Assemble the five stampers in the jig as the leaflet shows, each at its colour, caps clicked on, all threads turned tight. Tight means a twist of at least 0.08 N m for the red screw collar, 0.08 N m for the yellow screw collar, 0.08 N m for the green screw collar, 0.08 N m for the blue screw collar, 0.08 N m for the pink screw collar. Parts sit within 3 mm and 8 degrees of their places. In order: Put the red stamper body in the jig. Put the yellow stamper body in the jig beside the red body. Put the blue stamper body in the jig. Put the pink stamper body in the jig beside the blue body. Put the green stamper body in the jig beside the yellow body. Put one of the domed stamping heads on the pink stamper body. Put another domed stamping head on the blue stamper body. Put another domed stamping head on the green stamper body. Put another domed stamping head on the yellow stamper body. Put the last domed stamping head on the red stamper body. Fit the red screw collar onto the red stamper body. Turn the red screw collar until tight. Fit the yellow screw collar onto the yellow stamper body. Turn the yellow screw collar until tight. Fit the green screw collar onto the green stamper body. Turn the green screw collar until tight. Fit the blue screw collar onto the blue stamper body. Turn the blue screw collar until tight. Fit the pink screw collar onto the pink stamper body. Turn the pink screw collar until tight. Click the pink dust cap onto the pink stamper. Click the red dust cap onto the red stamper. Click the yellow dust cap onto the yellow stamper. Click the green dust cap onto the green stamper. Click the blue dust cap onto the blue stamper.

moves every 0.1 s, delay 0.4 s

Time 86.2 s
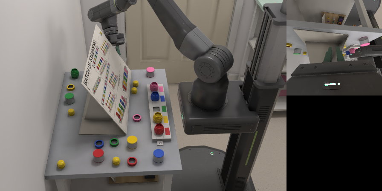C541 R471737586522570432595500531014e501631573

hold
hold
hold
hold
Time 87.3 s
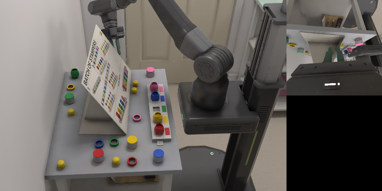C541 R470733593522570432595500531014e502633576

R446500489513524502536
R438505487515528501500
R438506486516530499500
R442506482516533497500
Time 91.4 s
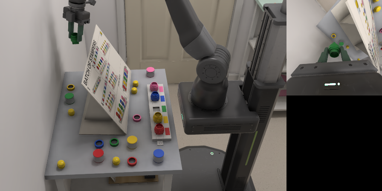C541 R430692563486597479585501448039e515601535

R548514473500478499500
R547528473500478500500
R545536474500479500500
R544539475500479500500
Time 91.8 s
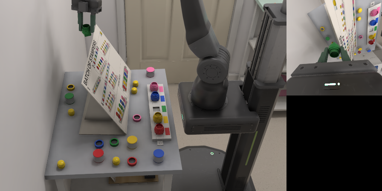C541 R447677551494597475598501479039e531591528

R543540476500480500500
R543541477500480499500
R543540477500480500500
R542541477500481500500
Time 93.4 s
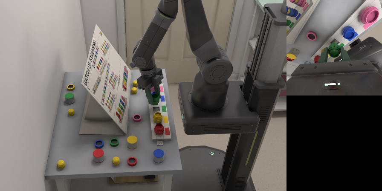C541 R516739514520597484562500579039e526593511

hold
hold
R500500501
hold
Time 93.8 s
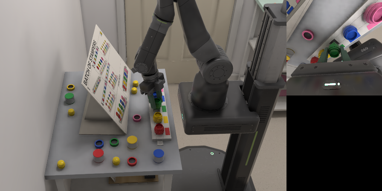C541 R518743514521597485559500580039e522595509

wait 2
R500503500
R499506500
R499507500
R500506500
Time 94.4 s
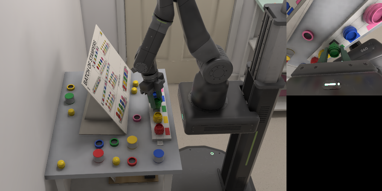C541 R518743514521597485560500580039e522595510

R500506500
R501506500
R500507499
R500505499
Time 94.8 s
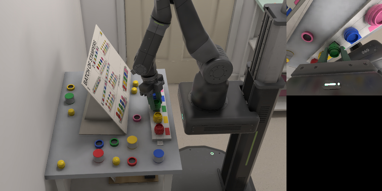C541 R517745514521597485559500580039e519597509

R500502499
hold
hold
R500500499499500500512
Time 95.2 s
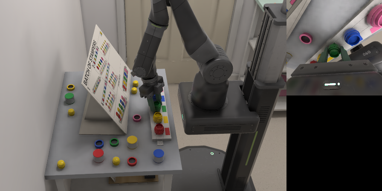C541 R517748514521597485559499581039e515599509

hold
hold
hold
R501494500
R501482501500501501500
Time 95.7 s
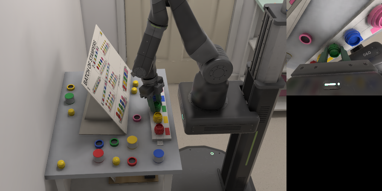C541 R517748514521597485559500581039e514599509

R498477504501508501492
R494481511502520501500
R489487518502532502500
R485491524503543503500
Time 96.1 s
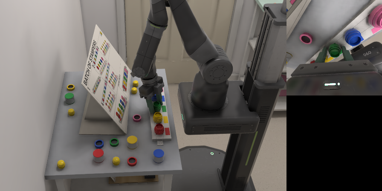C541 R517747514521596485559500581051e515599509

R483494528505549502500
R483496530506551501500
R483497531506551500500
R484498531505551500500
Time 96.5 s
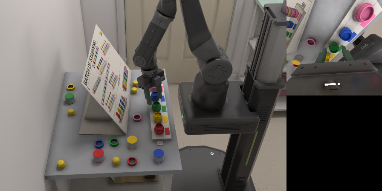C541 R515739518514597482579500562051e527592515

R484499531505551499500
R485501531505551497500
R485503531505552496500
R486504531504552496500
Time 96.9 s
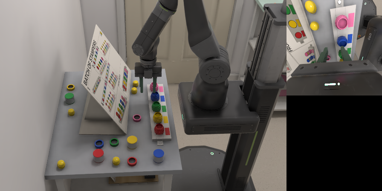C541 R507737530499599484600499492043e531591522

R487504529503550496500
R489506527502547496500
R490508522501540496500
R493510516501530497500
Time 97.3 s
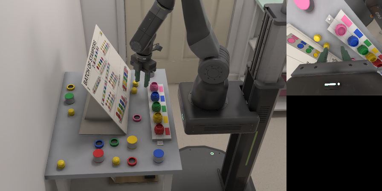C541 R500738544494600494567499426043e528592526

R496509510501518498500
R499504504500508500500
R500500500500502500500
hold
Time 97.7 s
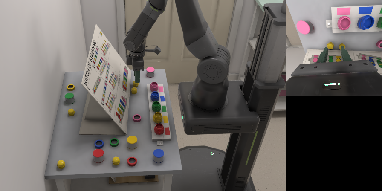C541 R495740555499600499505499400043e522596531

hold
R501508500
R501516500
R501517500
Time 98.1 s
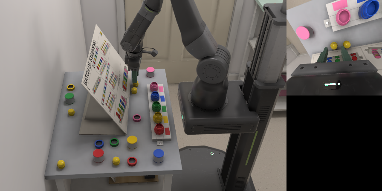C541 R494743558500600500488500401043e518598533

R501512499
R501507499
R500504499
hold
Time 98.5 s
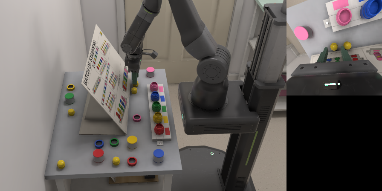C541 R494746558500600500489500401043e515601534

R501500500
R501499500500500500475
hold
hold
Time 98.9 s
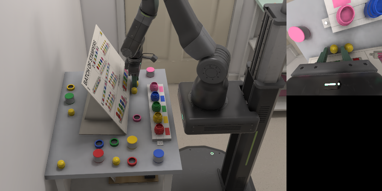C541 R494750558500600500489500401043e511603535

hold
hold
hold
R501498499
R503487498
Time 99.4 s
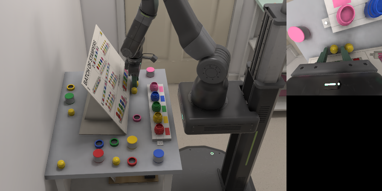C541 R494750558500600500489500401043e511603536

R508475496
R521468489
R534467482
R541473478
